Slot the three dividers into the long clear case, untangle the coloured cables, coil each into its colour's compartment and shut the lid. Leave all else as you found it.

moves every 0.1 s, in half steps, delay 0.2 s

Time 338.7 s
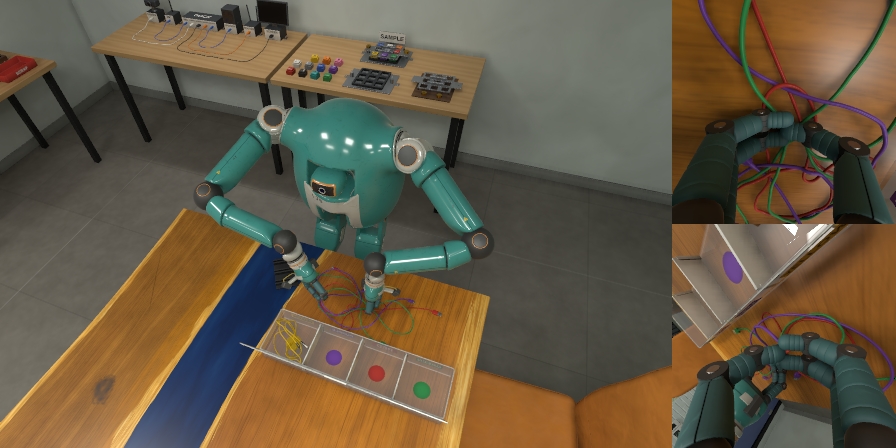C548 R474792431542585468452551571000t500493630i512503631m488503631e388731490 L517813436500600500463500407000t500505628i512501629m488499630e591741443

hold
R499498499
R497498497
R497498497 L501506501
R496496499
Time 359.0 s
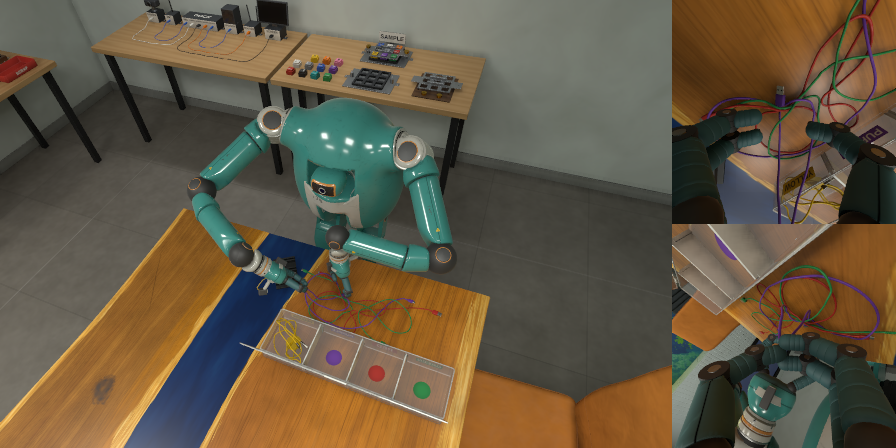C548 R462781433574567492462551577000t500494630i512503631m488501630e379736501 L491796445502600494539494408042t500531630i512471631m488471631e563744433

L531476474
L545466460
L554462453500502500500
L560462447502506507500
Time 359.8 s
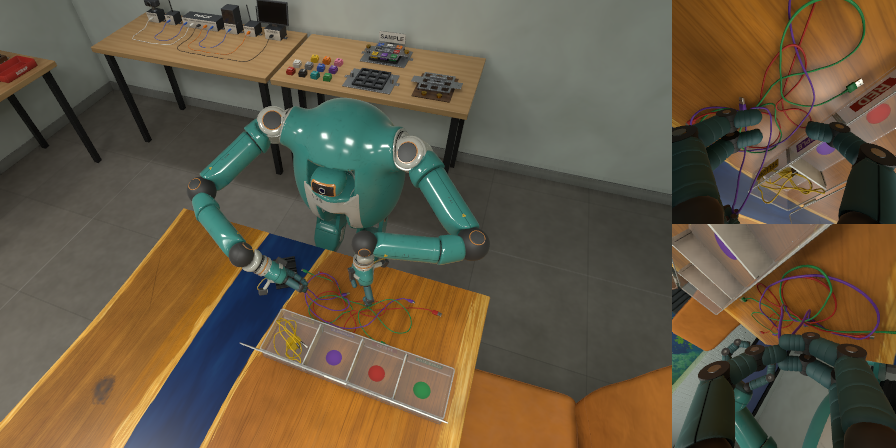C548 R462780434574567491462551577000t500494630i512503631m488501630e379735501 L511784428493600497532500405042t500531630i512471631m488471631e589729438

R530454512 L567480442509518520500
R534456514 L566480441507518521500
R538460515 L566480441506520520500
R543464516 L564482442506520520500
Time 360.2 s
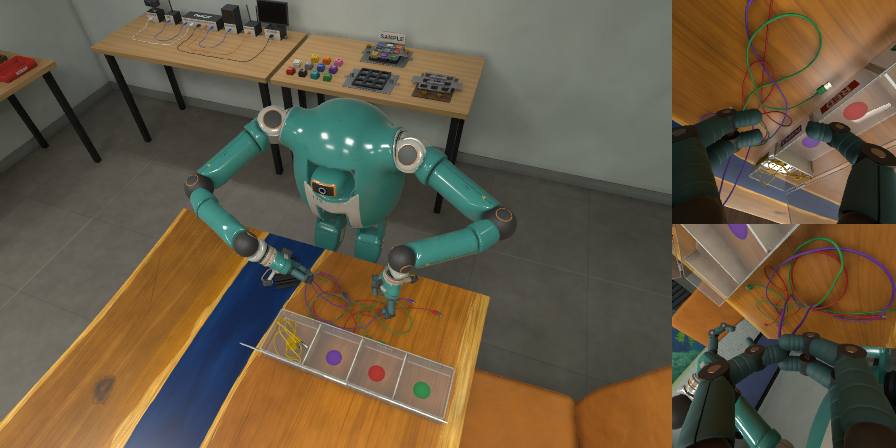C548 R469769436574567491462551577000t500494630i512503631m488501630e379730499 L525779415478597505518509402042t500531630i512471631m488471631e604720447

R547470518 L559484448505518518500
R550474520 L545488463504512513500
R546478519 L528492477503508508500
R528488511 L511496489
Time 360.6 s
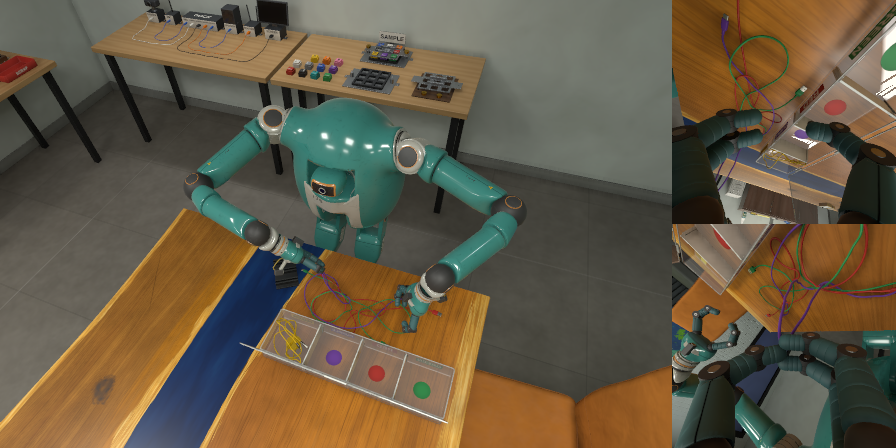C548 R479762440574567491462551577000t500494630i512503631m488501630e381726495 L537775405466593513505515401042t500531630i512471631m488471631e609717451

hold
L500500500
hold
hold
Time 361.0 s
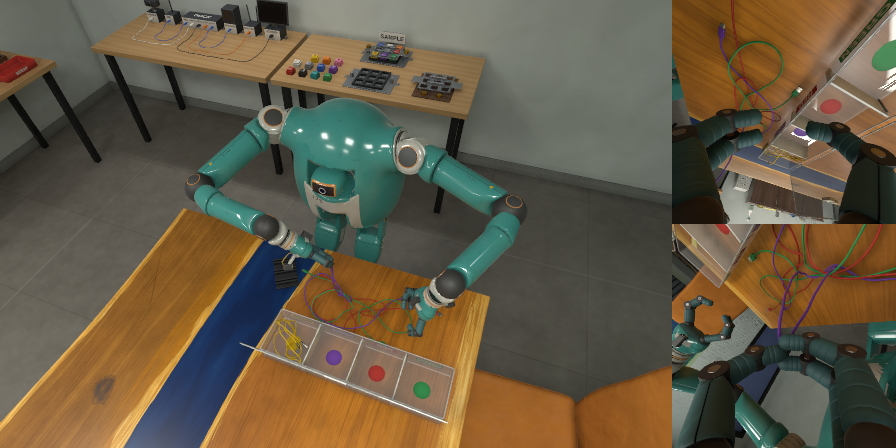C548 R483761441574567491462551577000t500494630i512503631m488501630e382725493 L539775403465593514503516401042t500531630i512471631m488471631e609717451

hold
R520498508
R540494516
R551492522
R557494525
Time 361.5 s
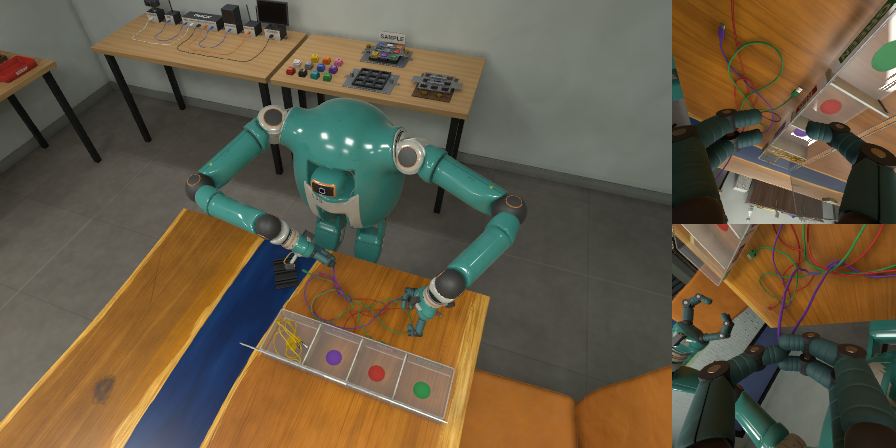C548 R487760443574567491462551577000t500494630i512503631m488501630e384725492 L539775403465593514503516401042t500531630i512471631m488471631e609717451

R557498527
R557500527
R556504529
R556510529
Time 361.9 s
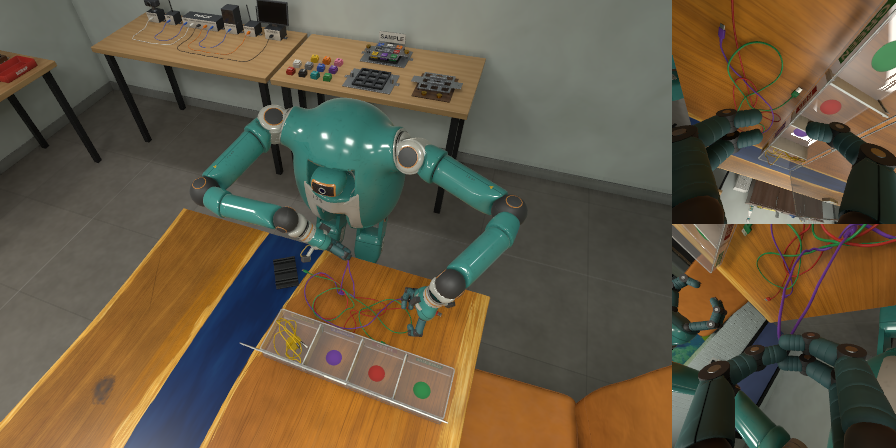C548 R500760448574567491462551577000t500494630i512503631m488501630e390724486 L539775403465593514503516401042t500531630i512471631m488471631e609717451

R553514529
R551516528
R551522528
R551526528
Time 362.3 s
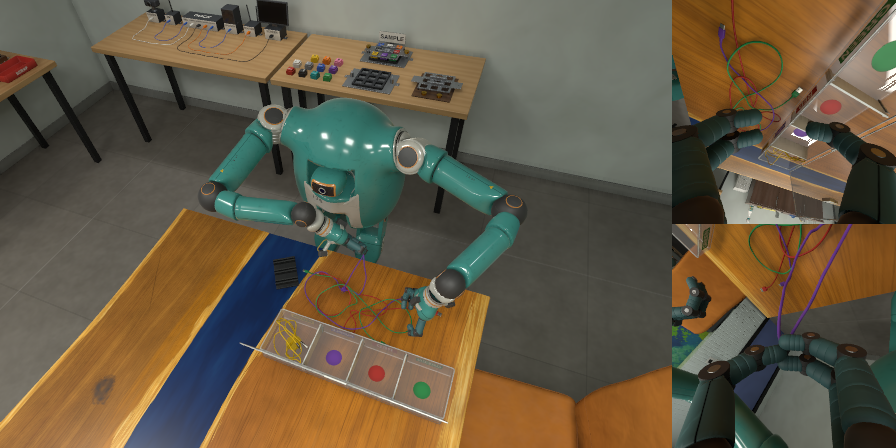C548 R512763455574567491462551577000t500494630i512503631m488501630e397726481 L539775403465593514503516401042t500531630i512471631m488471631e609717451

R548530528
R546532525
R544536523e538526492
R543538525e538528495
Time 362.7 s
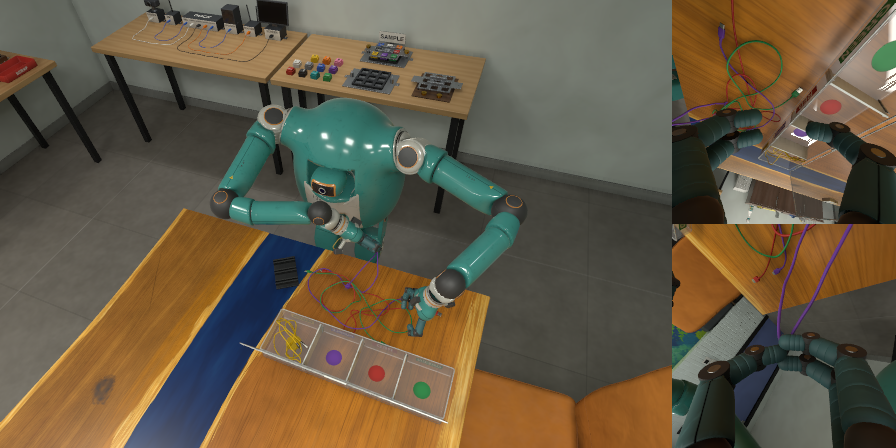C548 R523769460574567491462552577000t500494630i512503631m488501630e406731479 L539775403465593514503516401042t500531630i512471631m488471631e609717451

R541540523
R538544521
R536546518
R534546516
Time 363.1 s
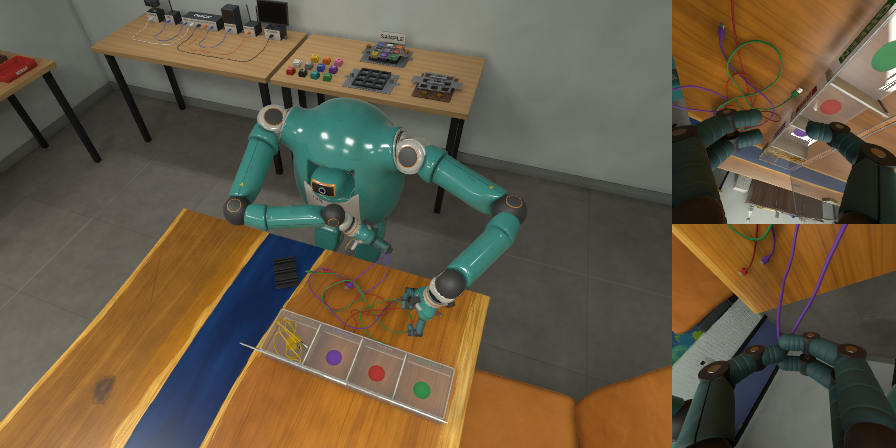C548 R532779465574567492462551577000t500494630i512503631m488501630e415739478 L539775403465593514503516401042t500531630i512471631m488471631e609717451

R529540517
R520530511
R511516505
hold
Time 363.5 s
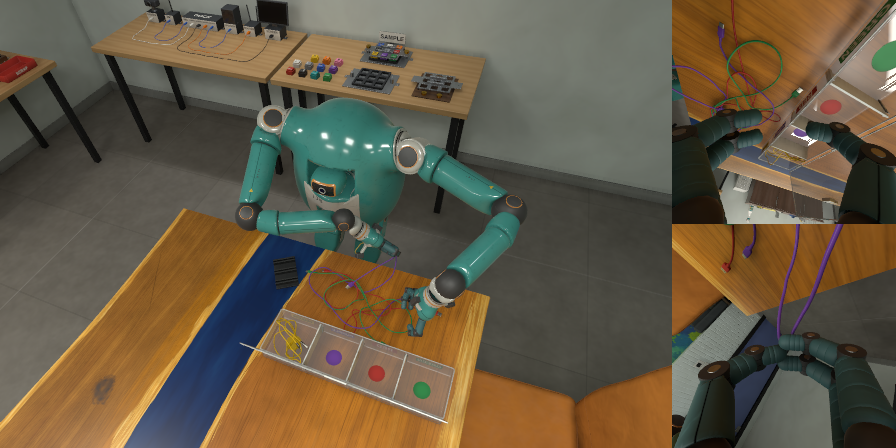C548 R538787469574567491462552577000t500494630i512503631m488501630e421746480 L539775403465593514503516401042t500531630i512471631m488471631e609717451

hold
hold
R484510490
R470522482e472496503
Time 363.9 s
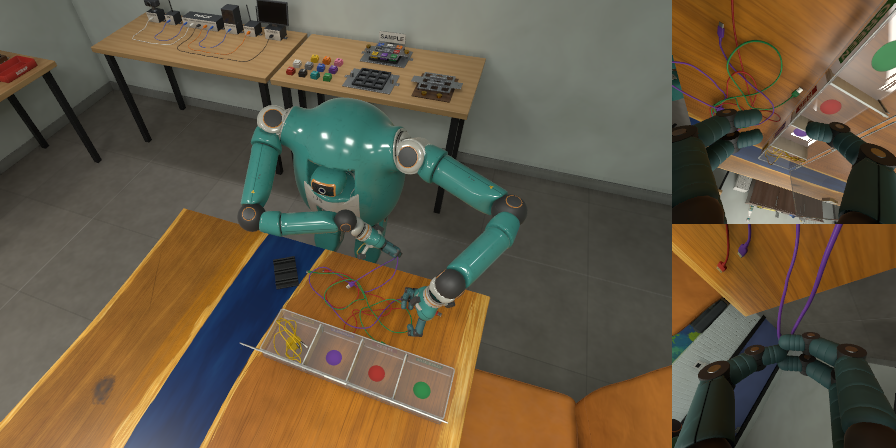C548 R538788469574567491462552577000t500494630i512503631m488501630e421747480 L539775403465593514503516401042t500531630i512471631m488471631e609717451

R462528479e468494505
R460526478e466492506
R457516475e465486505
R454504472e462478502
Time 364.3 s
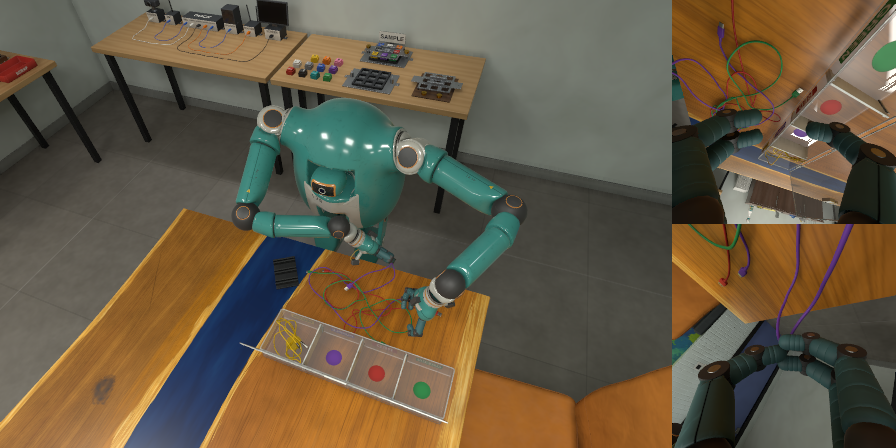C548 R531793465574567491462552577000t500494630i512503631m488501630e415745481 L539775403465593514503516401042t500531630i512471631m488471631e609717451

R453484471e459466499
R453466471e460454498
R454456472e460450498
R456454474e462454499
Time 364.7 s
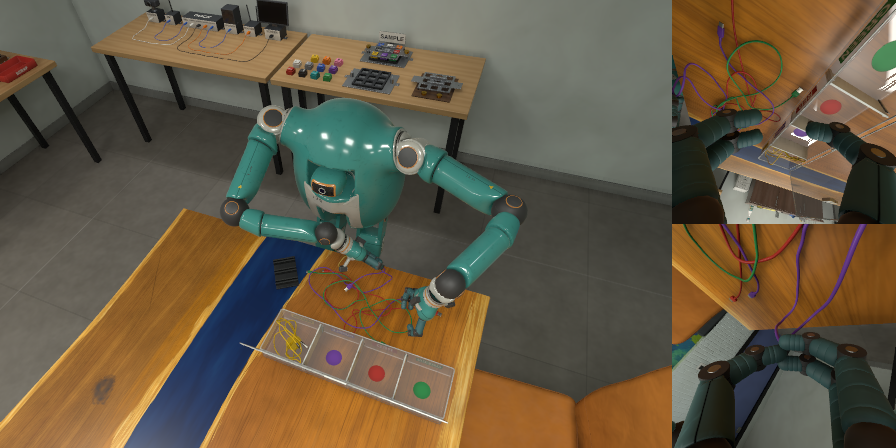C548 R520790458574567491462552577000t500494630i512503631m488501630e406738481 L539775403465593514503516401042t500531630i512471631m488471631e609717451

R460456475e467458502
R467454476
R473454479
R477458483
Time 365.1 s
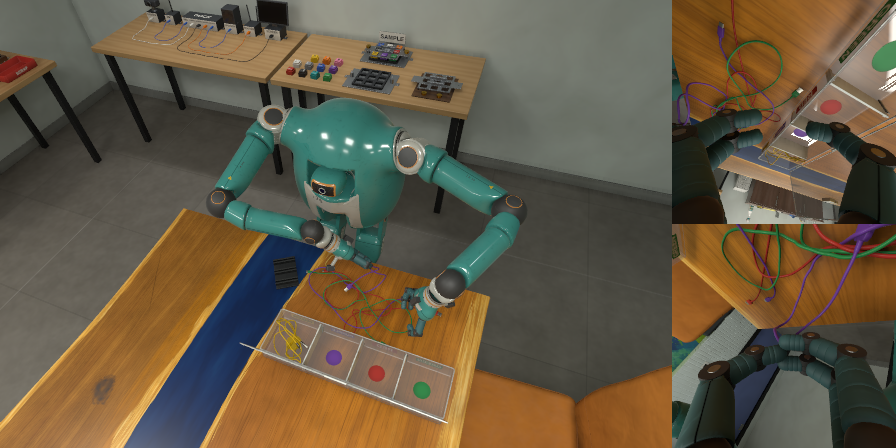C548 R511780453574567491462552577000t500494630i512503631m488501630e399729482 L539774403465593514503516401042t500531630i512471631m488471631e609717451

R481458485
R483458486
R483458486
R484456485
